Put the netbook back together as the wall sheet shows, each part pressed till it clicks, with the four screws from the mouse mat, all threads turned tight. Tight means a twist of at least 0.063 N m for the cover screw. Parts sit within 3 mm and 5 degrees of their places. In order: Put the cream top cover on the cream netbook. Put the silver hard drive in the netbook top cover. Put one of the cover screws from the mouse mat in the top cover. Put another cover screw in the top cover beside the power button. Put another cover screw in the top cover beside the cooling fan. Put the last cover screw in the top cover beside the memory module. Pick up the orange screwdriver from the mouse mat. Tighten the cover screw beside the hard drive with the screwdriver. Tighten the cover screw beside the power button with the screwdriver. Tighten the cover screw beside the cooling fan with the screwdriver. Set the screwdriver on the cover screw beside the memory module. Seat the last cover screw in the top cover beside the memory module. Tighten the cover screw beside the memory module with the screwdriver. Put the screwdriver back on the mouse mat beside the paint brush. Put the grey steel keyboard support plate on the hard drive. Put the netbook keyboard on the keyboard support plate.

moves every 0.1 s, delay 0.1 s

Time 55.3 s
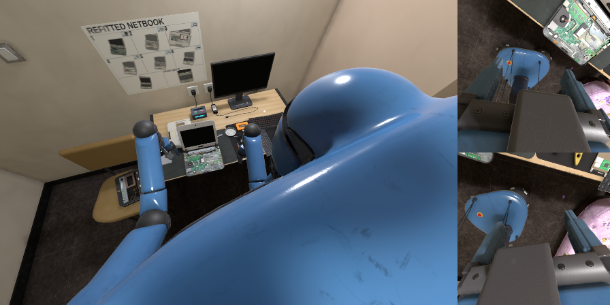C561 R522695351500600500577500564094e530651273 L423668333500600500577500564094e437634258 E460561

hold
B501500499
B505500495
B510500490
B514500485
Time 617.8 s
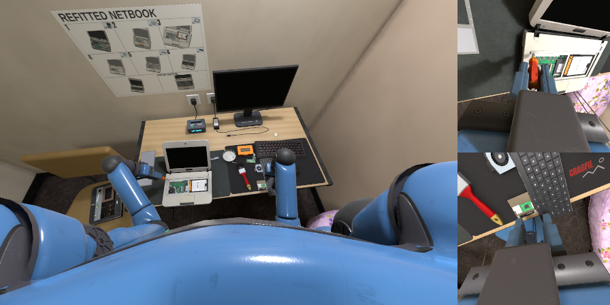C560 R551690317500600500599500489030e549651240 L407690321536593512593463504020e433650251 E495560

L513496503496500520500
L513497502495500520500
L513499502496500520500
L512502502497499521500
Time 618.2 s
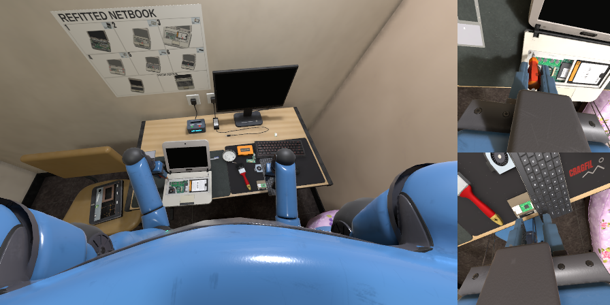C560 R551690317500600500599500489030e549651240 L412689322506600505600494506020e438651248 E495560

L512504502498499521500
L512506501498500520500
L512506501497500520500
L512504502498500521500
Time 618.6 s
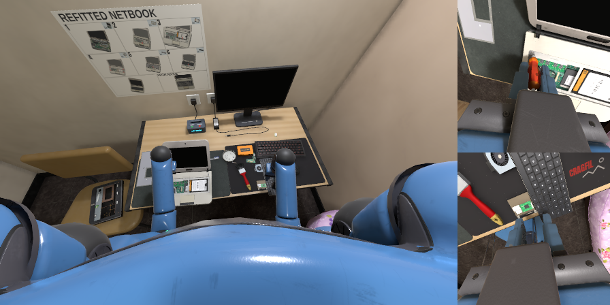C560 R551690317500600500599500489030e549651240 L418690323474597501596526506020e441651245 E495560

L512504502498500521500
L512504501498499521500
L512506501498499521500
L511508501498500520500
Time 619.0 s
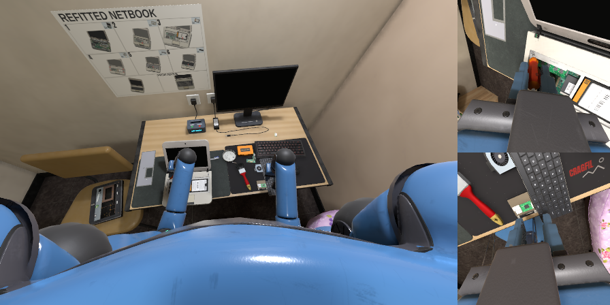C560 R551690317500600500599500489030e549651240 L423692324444583498583556506020e443651246 E495560

L509510501498500520500
L507511500498500520500
L505509500499500516500
L504507500499500510500
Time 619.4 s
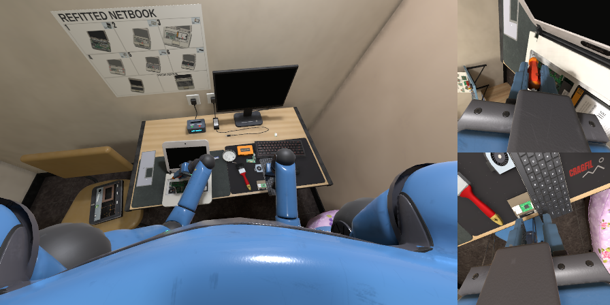C560 R551690317500600500599500489030e549651240 L427697324421561495561579504020e446650252 E495560

L502504500499500505500
hold
hold
L499500498
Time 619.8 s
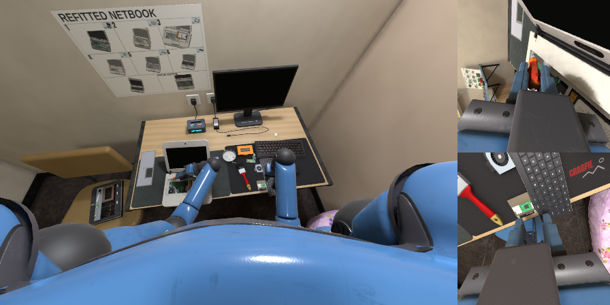C560 R551690317500600500599500489030e549651240 L429699324415553495553585503020e448649255 E495560

L498500497
L497501497500500499500
L497501498501500498500
L497500499501500498500
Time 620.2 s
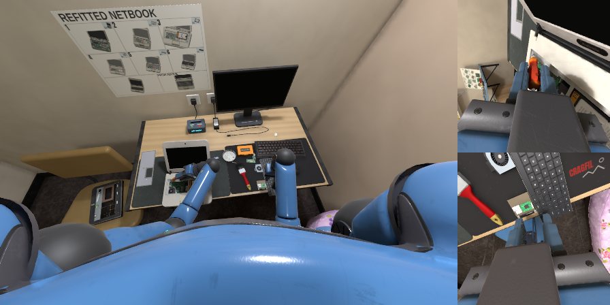C560 R551690317500600500599500489030e549651240 L428699323416553495553584503020e448650254 E495560

L496500500500500498500
L496502500
L497503500
L496504499500500501500
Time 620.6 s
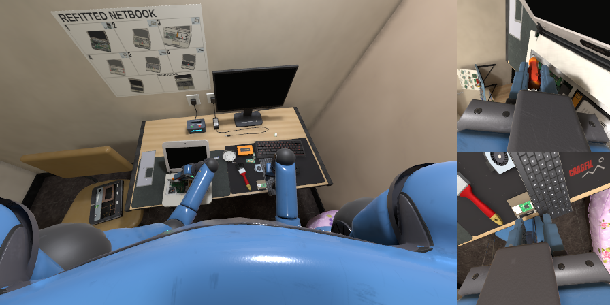C560 R551690318500600500599500489030e549651240 L426699323417556495555583504020e447650253 E495560

L496504499500500501500
L496505499499500503500
L497506499499500506500
L497506499499500507500
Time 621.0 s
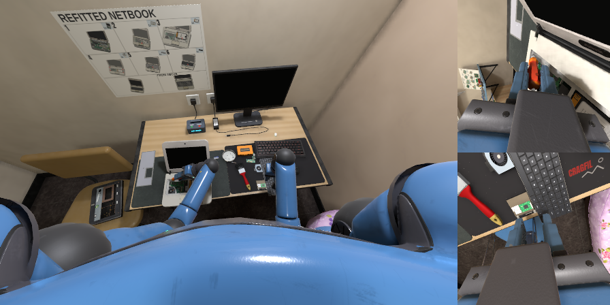C560 R551690318500600500599500489030e549651240 L426699323415553495553585503020e447650254 E495560

L497506499499500506500
hold
L495503499500500501500
hold
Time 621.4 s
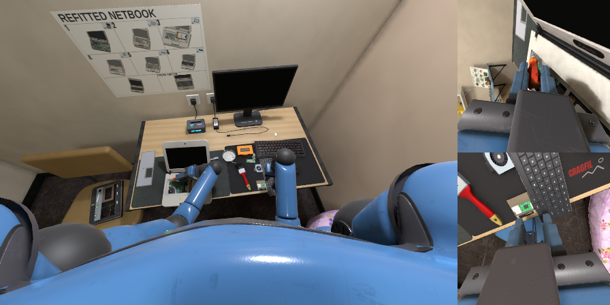C560 R551690317500600500599500489030e548651240 L427701323411545495545589503020e449649257 E495560

hold
L494500499500500495500
L493498499500500490500
L492497498501500489500
L491498498501499489500
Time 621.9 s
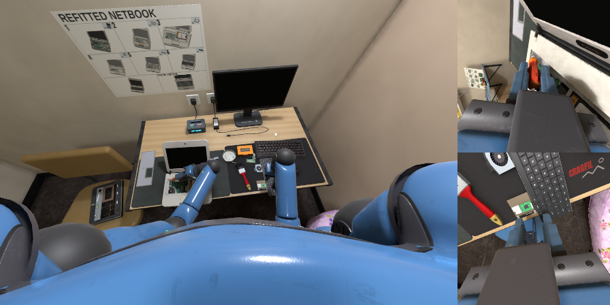C560 R551690317500600500599500489030e549651240 L427700323415552495552586503020e447650254 E495560

L491499499504497490500
L492500499506495492500
L493501499500500495500
L495503499493506499500
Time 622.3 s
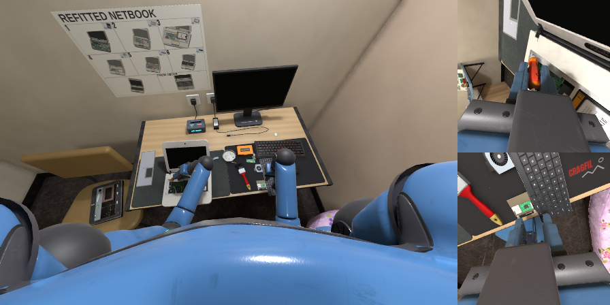C560 R551690318500600500599500489030e548651240 L425698323424565496564576510020e445650251 E495560

L496505499494504504500
L498506499499500508500
L498507499500499509500
L499507499500499509500
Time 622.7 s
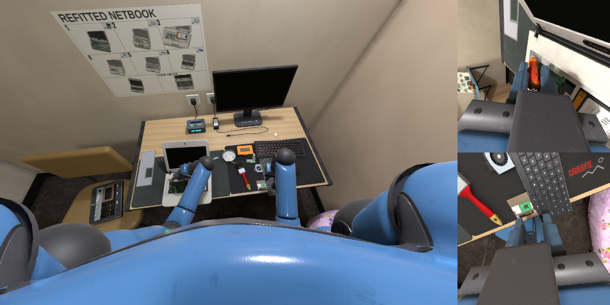C560 R551690318500600500599500489030e549651240 L425698323421561496561579503020e445650251 E495560

L499507499499500508500
L498506499499500507500
L498506499499500507500
L498505499499500507500
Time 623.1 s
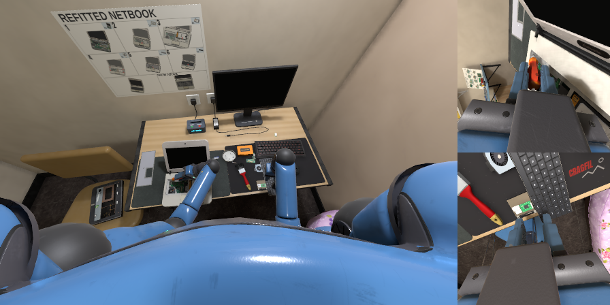C560 R551690318500600500599500489030e549651240 L427700323414550495550587503020e448650255 E495560

hold
hold
hold
L495500498505497496500
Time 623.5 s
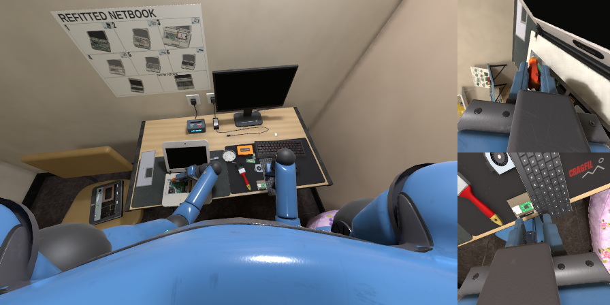C560 R551690317500600500599500489030e549651240 L427701323411545495545589502020e449649257 E495560

L493498498509495492500
L492498498511494491500
L492499498510494492500
L493501498501499495500
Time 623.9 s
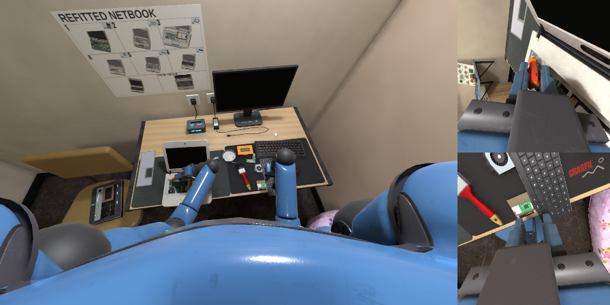C560 R551690318500600500599500489030e549651240 L426699323416554496553584515020e447650253 E495560

L494502498491505497500
L494503498486509498500
L494503498485509499500
L496504498488507502500
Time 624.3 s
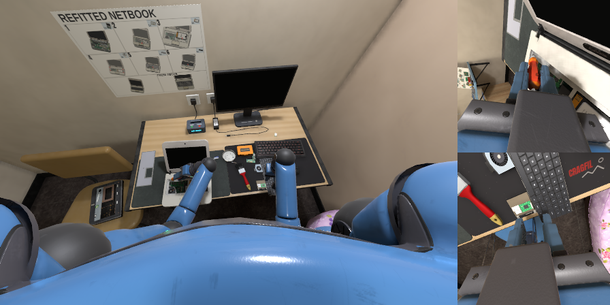C560 R551690318500600500599500489030e548651240 L425699323419559496558581506020e446650252 E495560

L497506498493504505500
L497506499499500507500
L497506499505496507500
L497506499509494507500
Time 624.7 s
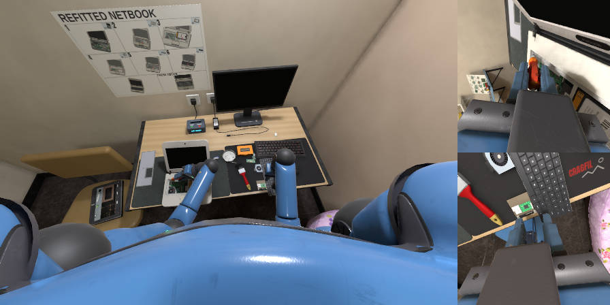C560 R551690318500600500599500489030e549651240 L426700323415553495553585494020e447650254 E495560

L498506499510494507500
L498505499504497506500
L497504499497500505500
L497503498497501503500
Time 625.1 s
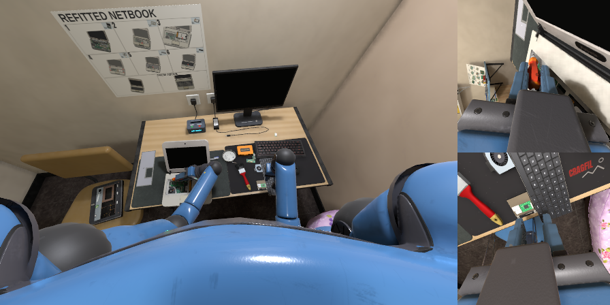C560 R551690318500600500599500489030e549651240 L427701323410544495544590507020e449649257 E495560

hold
hold
hold
hold
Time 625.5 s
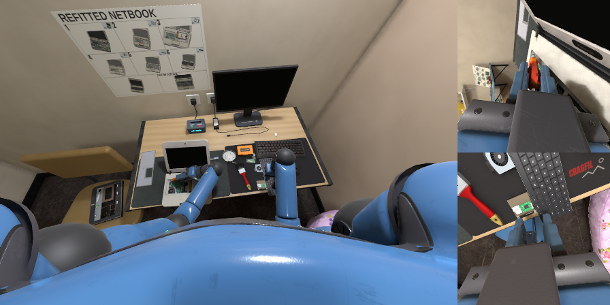C560 R551690317500600500599500489030e549651240 L427701323409542495541591505020e449649257 E495560

hold
hold
hold
L495500499504497497500
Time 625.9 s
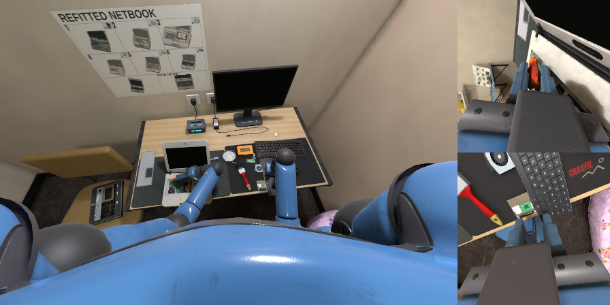C560 R551690317500600500599500489030e549651240 L427701323409541495541591505020e449649257 E495560

L494499499508495494500
L493499499511494493500
L493500499510495494500
L494501499500500497500
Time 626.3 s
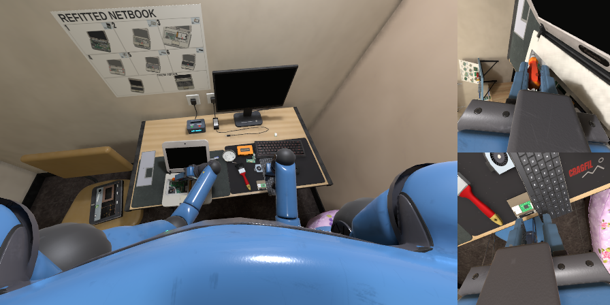C560 R551690318500600500599500489030e549651240 L426700323413549495547586517020e448649255 E495560

L494502499489506499500
L495503499485509500500
L495504499485509501500
L496504499489506502500
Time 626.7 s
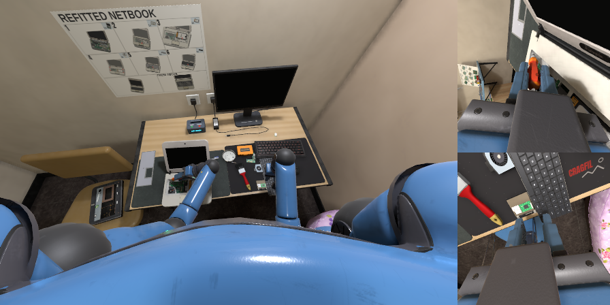C560 R551690318500600500599500489030e549651240 L426700323414551495550586506020e447650254 E495560

L496504499494503504500
L497505499501499505500
L497505499506496505500
L497504499506496504500
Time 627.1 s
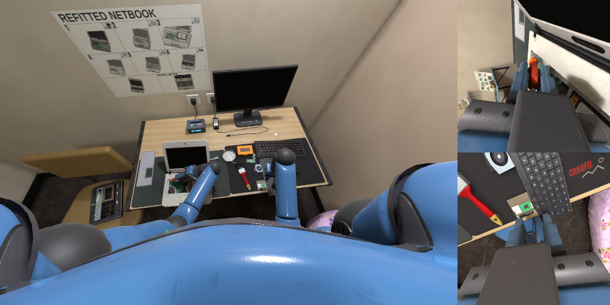C560 R551690318500600500599500489030e549651240 L427701323411545495546589496020e448649256 E495560

L497503499504498504500
L497503499502499503500
hold
hold
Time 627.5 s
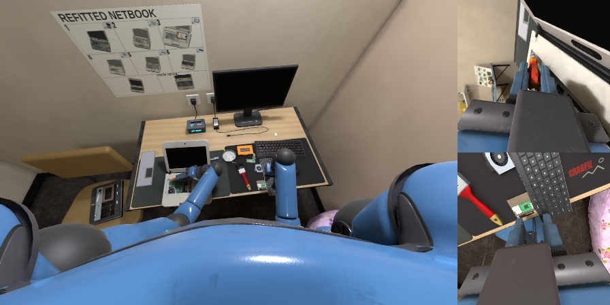C560 R551690317500600500599500489030e549651240 L427702323409540495540591504020e450649258 E495560

hold
L497501499
L498501499499500499500
L498500499
L499499499499500499500
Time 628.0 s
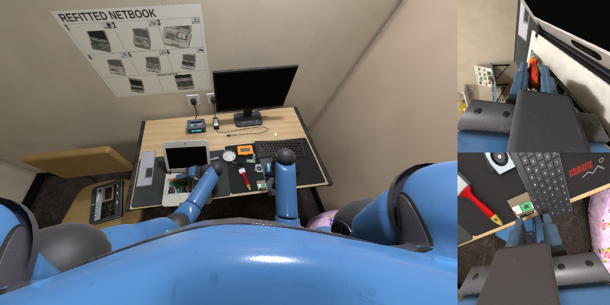C560 R551690317500600500599500489030e549651240 L427701323409541495541591503020e450649258 E495560

L500499500499500499500
L501499500
L502499500
L503499500
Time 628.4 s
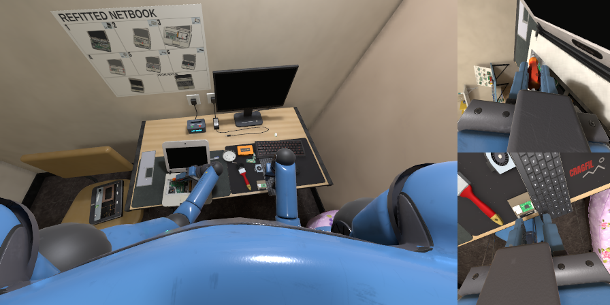C560 R551690317500600500599500489030e549651240 L428701323409542494542591503020e450649258 E495560

L502498500
L502498500500500499500
L502498500
L502498500500500498500
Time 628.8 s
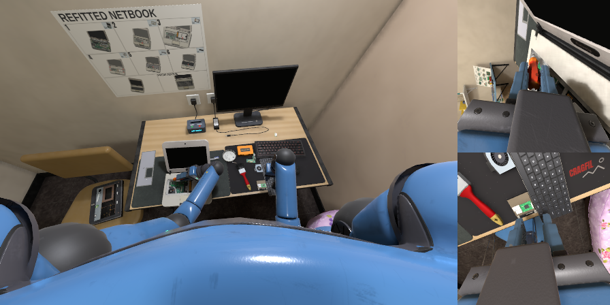C560 R551690317500600500599500489030e549651240 L429700323410543495543590503020e450649258 E495560

L501494501500500494500
L499490501501500490500
L496489500501500485500
L492489500501500481500
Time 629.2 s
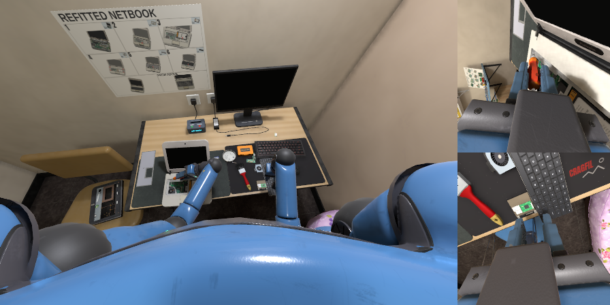C560 R551690317500600500599500489030e549651240 L429698323415553495553585503020e448649255 E495560

L489491500502500480500
L488493500502500480500
L488494499501500479500
L488494499501500479500
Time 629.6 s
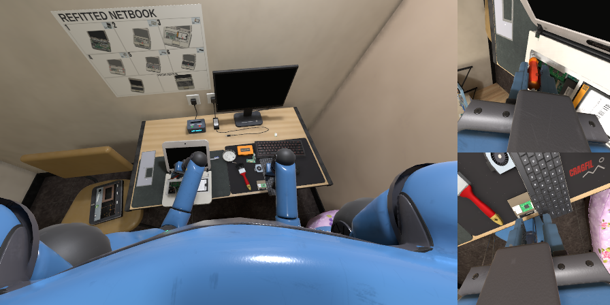C560 R551690318500600500599500489030e549651240 L424694324436577496577564505020e444651248 E495560

L488493500502500480500
L489493500502500480500
L489493499501500479500
L489492499501500480500
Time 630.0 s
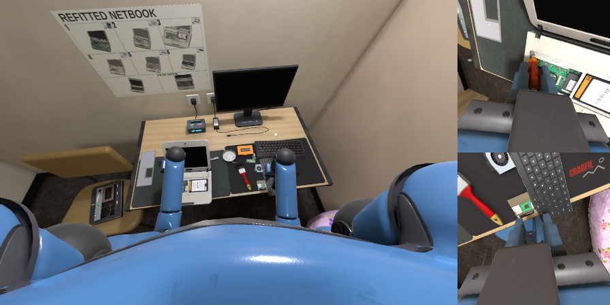C560 R551690318500600500599500489030e549651240 L419691323464593498593536506020e442651246 E495560

L491493500501500485500
L494496500500500489500
hold
L499499500
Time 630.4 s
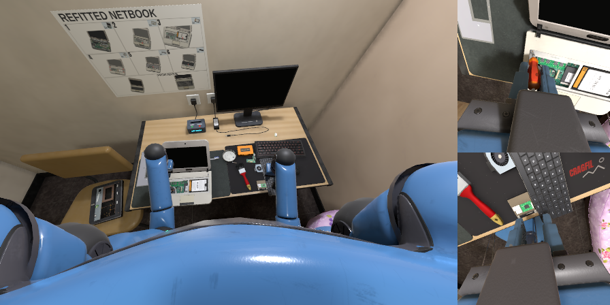C560 R551690317500600500599500489030e549651240 L415689323485599499599515506020e440651248 E495560

L500499500500500500500
hold
hold
L499501499500500499500
L498503498500500498500
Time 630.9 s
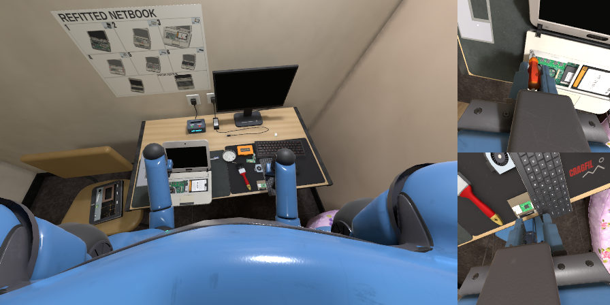C560 R551690317500600500599500489030e549651240 L415689323486599499599514506020e440651248 E495560

L497503498501500498500
L497503499501500498500
L498502499
L499501499
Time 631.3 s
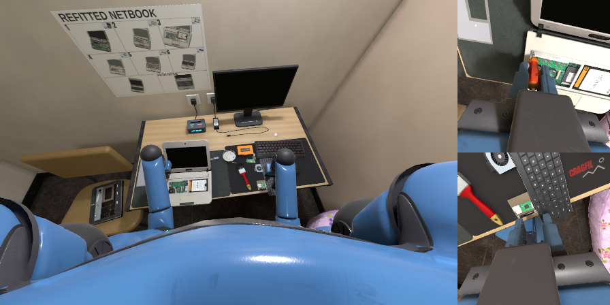C560 R551690318500600500599500489030e549651240 L414690323489599500599511506020e440651247 E495560

L500501500
L500501500
hold
hold
hold
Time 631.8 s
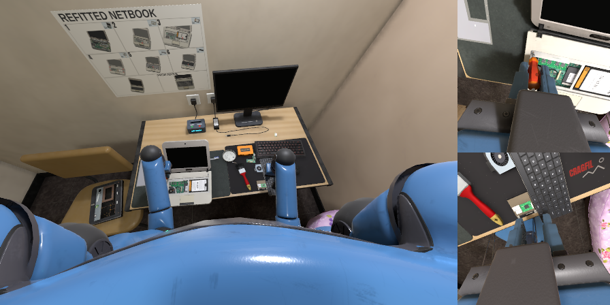C560 R551690317500600500599500489030e549651240 L414691322489599500599511506020e440651247 E495560

hold
L499499499
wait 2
L500500499
hold
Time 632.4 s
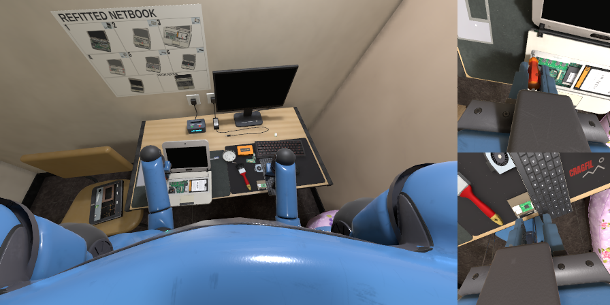C560 R551690317500600500599500489030e549651240 L414691322489599500599511506020e440651247 E495560

L500500499
L500499498
hold
L500500499
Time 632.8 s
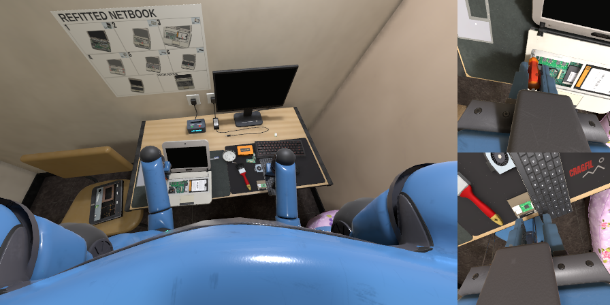C560 R551690317500600500599500489030e549651240 L414690322489599500599511506020e440651246 E495560

L500500499
hold
hold
hold
L499500501
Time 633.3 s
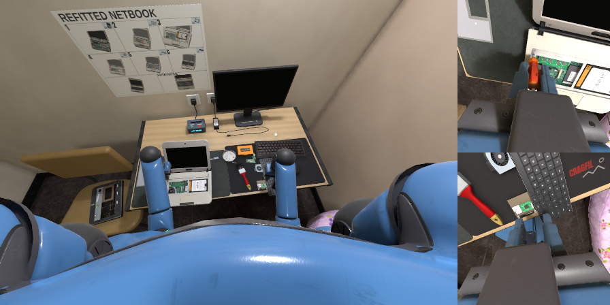C560 R551690317500600500599500489030e549651240 L414691321489599500599511506020e440651246 E495560

hold
L499500500
hold
L500500499
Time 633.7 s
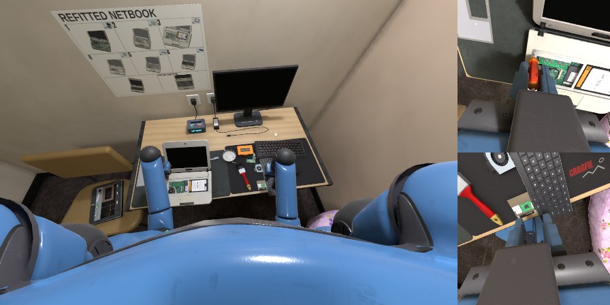C560 R551690317500600500599500489030e549651240 L413691322489599500599511506020e440651246 E495560

L500500498
L500499498
L500499498
L500500498
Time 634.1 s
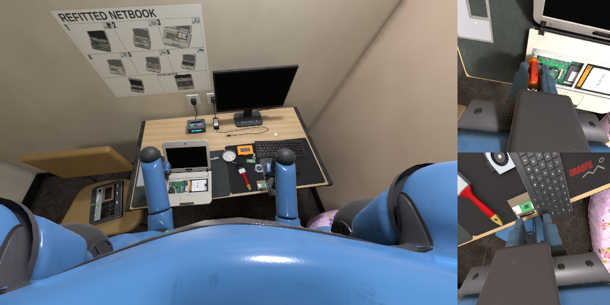C560 R551690317500600500599500489030e549651240 L413691321489599500599511506020e440651246 E495560

hold
L500499499
L500499499
hold
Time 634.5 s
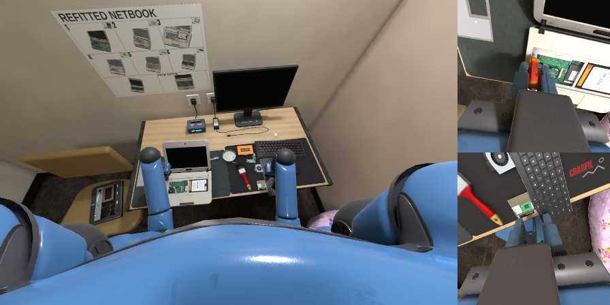C560 R551690317500600500599500489030e549651240 L413691320489599500599511506020e440651245 E495560

hold
L500500499
L501500498
L501500498
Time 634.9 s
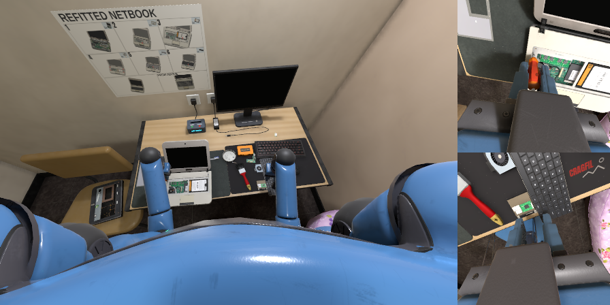C560 R551690317500600500599500489030e549651240 L413691320489599500599511506020e440651245 E495560

hold
L500500498
hold
L501500498
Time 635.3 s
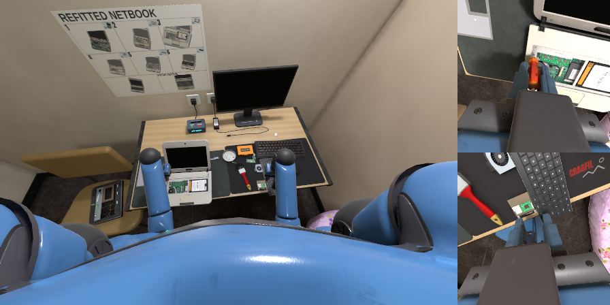C560 R551690317500600500599500489030e549651240 L414691319489599500599511506020e441651244 E495560

L501499498
hold
L500500498
L500500498
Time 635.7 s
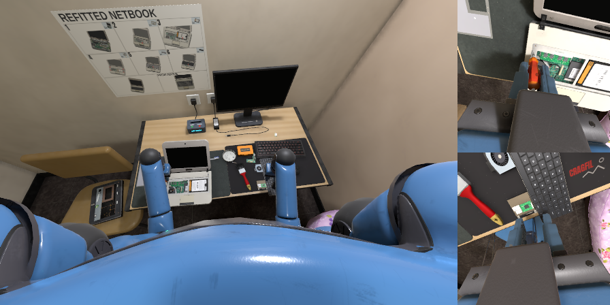C560 R551690317500600500599500489030e549651240 L414691319489599500599511506020e441651244 E495560

L500500498
L501500498
L501500498
hold
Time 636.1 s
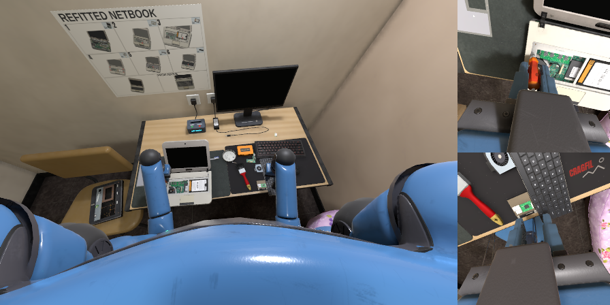C560 R551690317500600500599500489030e549651240 L414691318489599500599511506020e441651243 E495560

hold
L500499500
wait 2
L501499500499500501500
L503498500499500504500
L505498501500500508500
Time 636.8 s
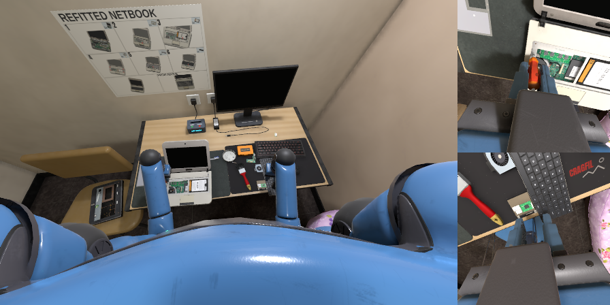C560 R551690317500600500599500489030e549651240 L414691318488599499599512506020e441651243 E495560

L506498502500500510500
L506499502499500511500
L505501503499500511500
L504502503500500510500
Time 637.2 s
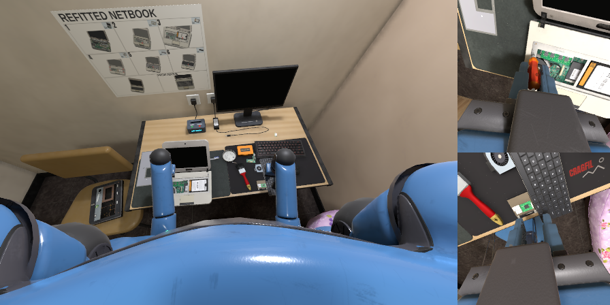C560 R551690318500600500599500489030e549651240 L417690318474597498596526505020e441651242 E495560

L503503502500500508500
L501502500500500505500
L500501500
hold
